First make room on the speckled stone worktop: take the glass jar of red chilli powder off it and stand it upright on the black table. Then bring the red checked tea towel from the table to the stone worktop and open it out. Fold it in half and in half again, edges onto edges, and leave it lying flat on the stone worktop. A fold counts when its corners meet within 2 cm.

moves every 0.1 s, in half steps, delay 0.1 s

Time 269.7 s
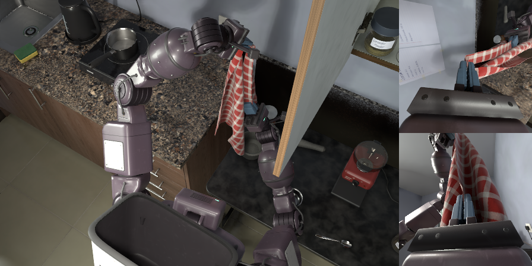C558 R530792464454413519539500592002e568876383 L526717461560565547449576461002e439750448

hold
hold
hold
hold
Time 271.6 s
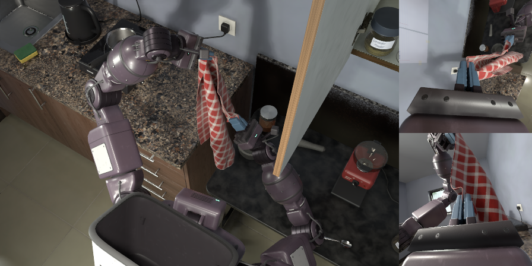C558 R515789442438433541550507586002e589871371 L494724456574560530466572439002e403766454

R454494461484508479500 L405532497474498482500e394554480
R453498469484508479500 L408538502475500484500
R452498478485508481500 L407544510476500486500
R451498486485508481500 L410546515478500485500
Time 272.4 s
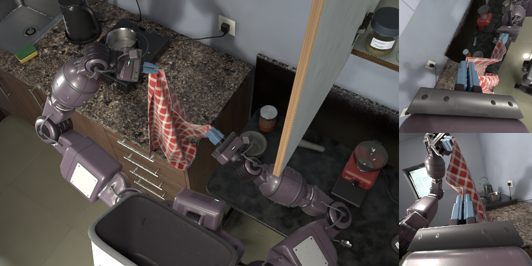C558 R495787433430464561563509577002e600838379 L454742459588546512484553416002e359789431

R451502497486508483500e485418535 L413550520478498485500e437544418
R451500497486508483500e480414534 L413548520480498484500e449544423
R447498499485508481500e472414536 L413548520478498485500
R446500502485510481500 L416552521478500485500
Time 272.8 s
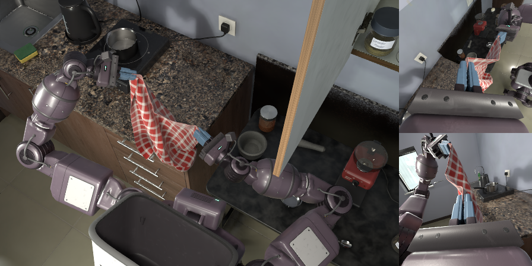C558 R484787432430480568568509572002e596820386 L435752463593537507491540409002e347798415

R447500506485510481500 L419556526477500483500
R446498509484508479500 L420556528477498483500
R442496511484508479500 L422558529477498483500
R441494514485510481500 L425560529475498484500
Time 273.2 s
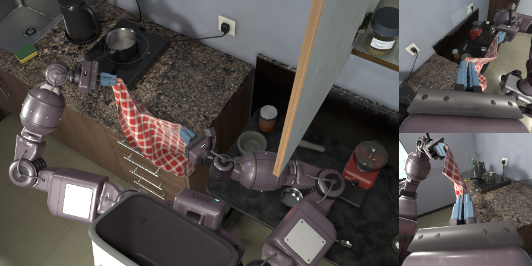C558 R472787434433498574574506567002e586802393 L417764469597525502495525403002e342806403

R441494516485510481500 L425562534475498484500e492532477
R442494518484510479500 L427562533478500485500e494532485
R441494516484510479500 L427560533477500483500e496526489
R444494514485508481500 L430556531478498485500e498518492
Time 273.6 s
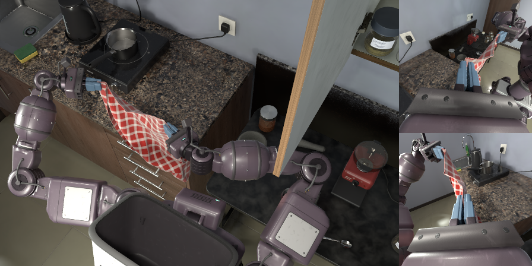C558 R460785438440516578579502561002e570784397 L401778476599513499498508400002e341812399

R466498509492506489500 L456536519486498492500
R491500505
hold
L502498499
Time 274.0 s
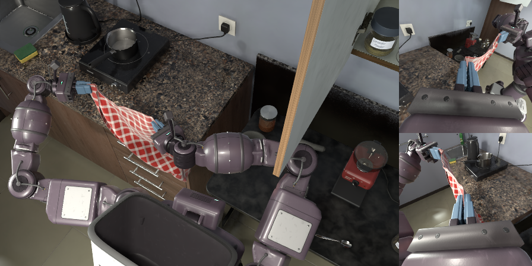C558 R454785439444525579581500558002e565780398 L393784479600507499499500400002e341813399

hold
hold
hold
hold
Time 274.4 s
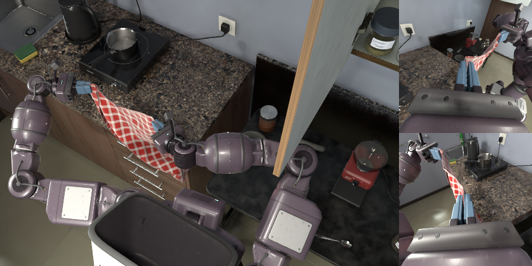C558 R454785439444524579581500558002e565780398 L393784479600507499499500400002e341813399

hold
hold
hold
hold
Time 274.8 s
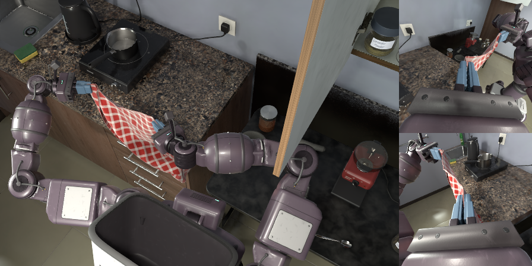C558 R454785439444524579581500558002e565780398 L393784479600507499499500400002e341813399

hold
hold
hold
hold
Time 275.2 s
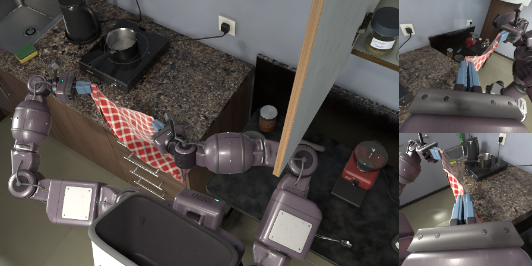C558 R454785439444524579581500558002e565780398 L393784479600507499499500400002e341813399

hold
hold
hold
hold
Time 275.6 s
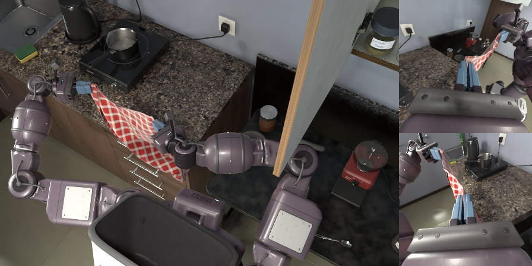C558 R454785439444524579581500558002e565780398 L393784479600507499499500400002e341813399

hold
R502458504504500503500 L501458502499498498500
R503416505506500503500 L501418506500498496500
R502398504507500505500 L503400505500498496500
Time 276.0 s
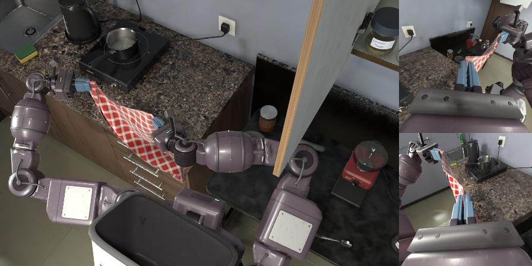C558 R454776440443522579581500558002e565776396 L393775480600506500500500400002e341810401

R502402504508500507500 L503402505500496496500e510472535
R503402510508500507500 L503404510e515472540
R505402509507500505500 L502402508500496496500e517468543
R503400505507500505500 L501400506
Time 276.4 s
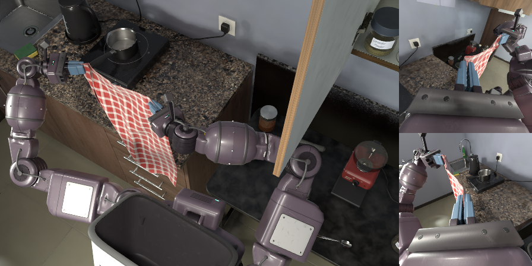C558 R455755441442515580581500559002e564767392 L394754481600503502502500400002e345804410

R501400502510502506500 L500400504500496496500
R500400504510502506500 L502402508500496496500
R504410507507500505500 L504410507500498496500
R503444505 L503444505
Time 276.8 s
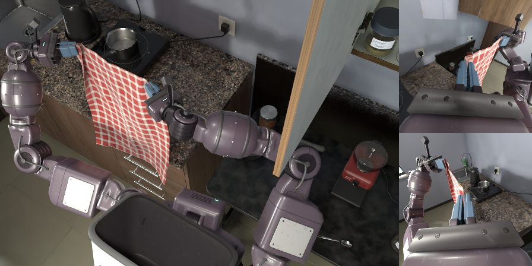C558 R455734442442508581581500558002e561759388 L394733483600501504504500400002e350795420

R500480500
L497498499499498498500
hold
hold
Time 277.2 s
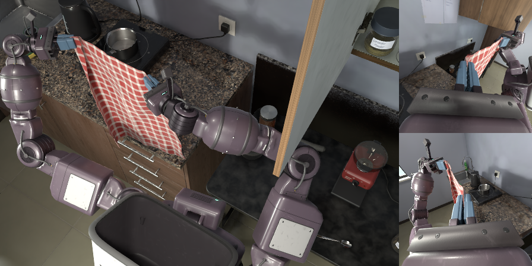C558 R455731442442507581581500558002e560758387 L394731483600500504504500400002e351794421

hold
L501500502
hold
hold
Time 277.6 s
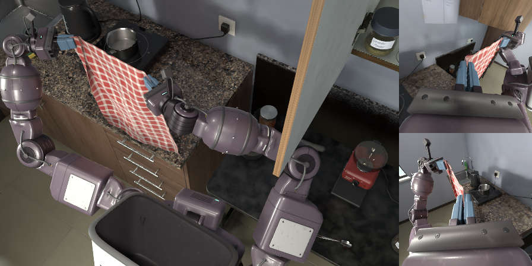C558 R455731442442507581581500558002e560758387 L394731483600500504504500400002e351794421

hold
hold
hold
hold
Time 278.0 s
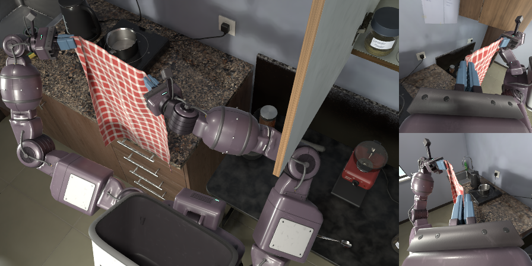C558 R455731442442507581581500558002e560758387 L394731483600500504504500400002e351794421

hold
hold
hold
hold
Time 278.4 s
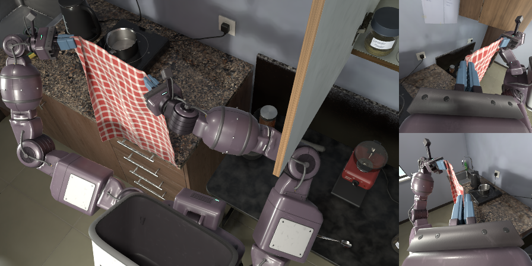C558 R455731442442507581581500558002e560758387 L394731483600500504504500400002e351794421

hold
hold
hold
hold
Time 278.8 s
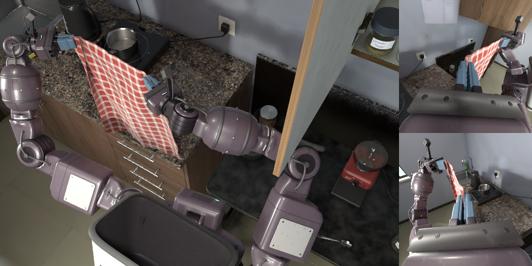C558 R455731442442507581581500558002e560758387 L394731483600500504504500400002e351794421

hold
hold
hold
hold
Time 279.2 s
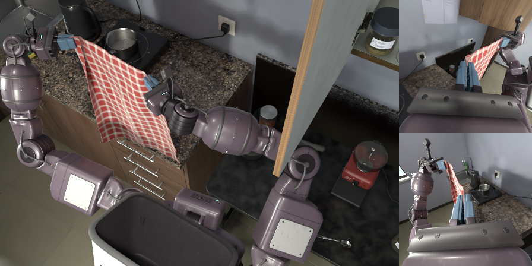C558 R455731442442507581581500558002e560758387 L394731483600500505505500400002e351794421

hold
hold
hold
hold
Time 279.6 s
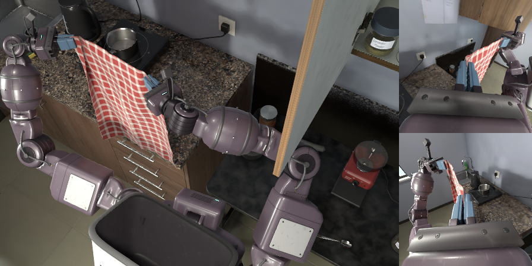C558 R455731442442507581581500558002e560758387 L394731483600500505505500400002e351794421

hold
hold
hold
hold
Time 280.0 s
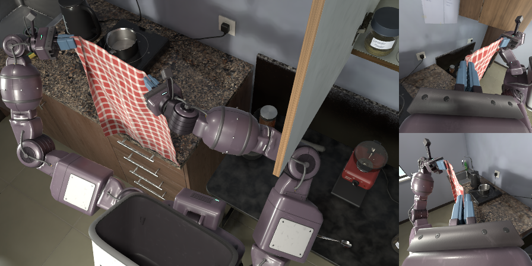C558 R455731442442507581581500558002e560758387 L394731483600500504504500400002e351794421

hold
hold
hold
hold
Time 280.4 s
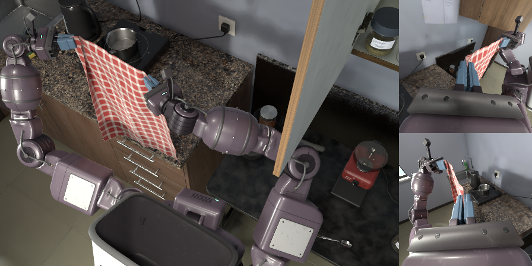C558 R455731442442507581581500558002e560758387 L394731483600500504504500400002e351794421

hold
hold
hold
hold
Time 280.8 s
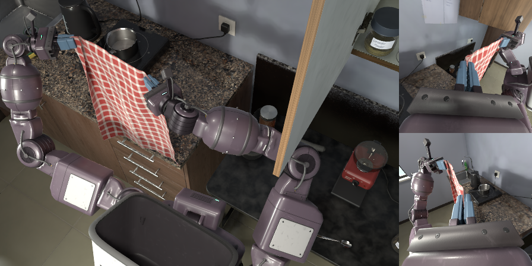C558 R455731442442507581581500558002e560758387 L394731483600500504504500400002e351794421

hold
hold
hold
hold
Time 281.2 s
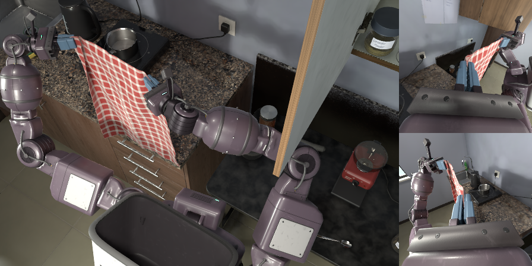C558 R455731442442507581581500558002e560758387 L394731483600500504504500400002e351794421

hold
hold
hold
hold
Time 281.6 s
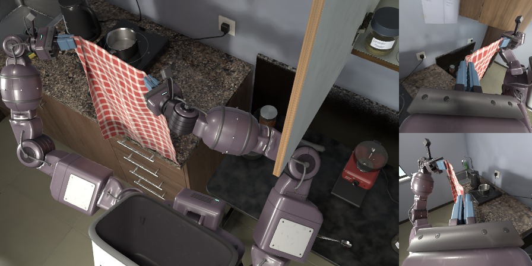C558 R455731442442507581581500558002e560758387 L394731483600500504504500400002e351794421

hold
hold
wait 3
R500546500494500497500 L498544496500506500500
R501590497489500492500 L497588495501512502500e475534463
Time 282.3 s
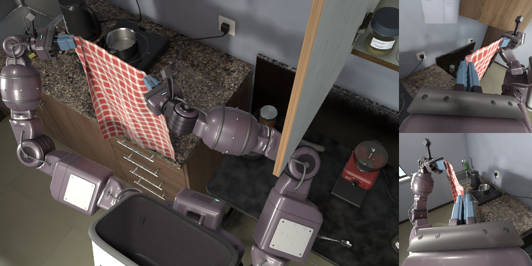C558 R455734442442509581581500559002e561759388 L394734482600500503503500400002e350795419

R499610498485502490500 L495608496501514502500e475542463
R499608498485502490500 L498606496499514503500
R501604497485500490500 L497602495499514503500
R503600501485500490500 L500598500500514504500
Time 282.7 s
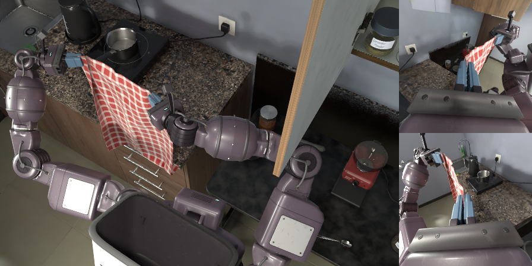C558 R455758442443522579581500558002e564766391 L393757481600501493493500400002e345803411

R509592513488502491500 L509588513500512504500
R517580527489502492500 L516576525500508504500
R526562540493504495500 L526560538500500504500e506504519
R535546552496506497500 L535548552500494504500
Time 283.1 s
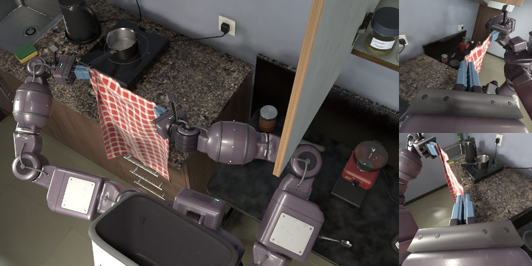C558 R458775447446531578582500557002e566774395 L397774487599504488488500401002e345805412

R541536562499508498500 L542538564500492504500
R544532569499508498500 L544534569500490504500
R545528571500506500500 L545530571499490503500
R545530571498508501500 L544530569499490503500
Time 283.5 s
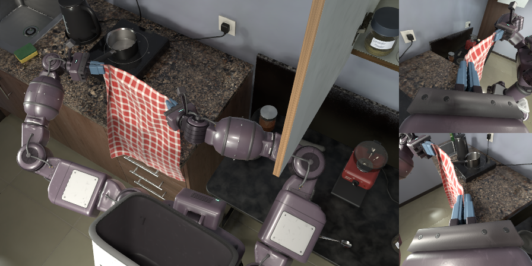C558 R467783461450532580585500553002e570780396 L406781501600507494494500400002e349802420

R545530571497508499500 L545530571499490503500
R544528569499508498500 L545530571500490504500
R544528569500508500500 L544530569500490504500
R544530567500506500500 L544530567500488504500
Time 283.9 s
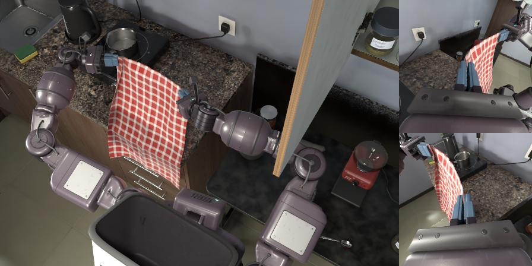C558 R477789476455534583588500548002e572786397 L416788516600510500500500400002e356797431

R541532567500508500500 L544532567500482504500
R540530565502510499500 L544532567498476505500
R541530562503510501500 L542532564497474506500
R541532562504510503500 L542534564497472506500
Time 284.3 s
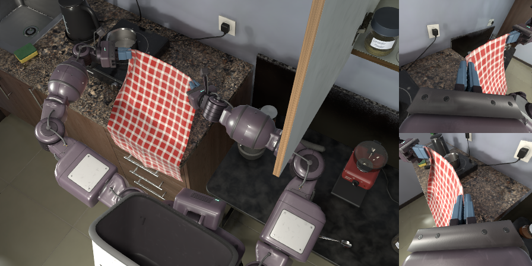C558 R486796490460533585591500543002e572791399 L425795530598514515515499401002e362794438

R541534562504510503500 L542536564498470508500
R538532561503510501500 L541534562498470508500
R540532560503510501500 L540534560498472508500
R540530560503510501500 L540534560498472508500
